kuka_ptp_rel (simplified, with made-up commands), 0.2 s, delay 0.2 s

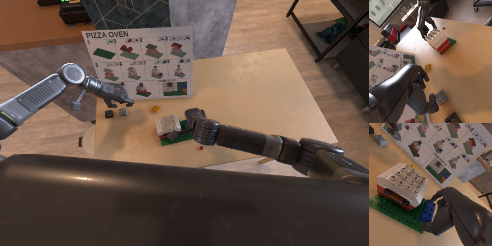R joints 32 25 -81 111 1 -75 67, 323 4 42, -1 1 -100, 95 32 0, 37, tips 16 13 124, 16 85 126, 6 45 62, -10 43 56, -22 42 51. L joints 24 59 -44 90 98 -60 -74, 377 306 66, 0 0 -100, -16 99 0, 21, tips 16 -22 106, 17 -72 107, 6 -44 74, -10 -40 66, -22 -39 60. Torso joints 346. Base. Head 5 66. Camera 54 7 694, 39 3 -92, 9 -100 0

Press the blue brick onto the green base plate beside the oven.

R: GRIP(21.4)
L: PTP_REL {A1 -0.18, A2 -0.61, A3 -0.06, A4 -1.09, A5 -0.19, A6 0.30, A7 -0.69}
L: GRIP(21.6)
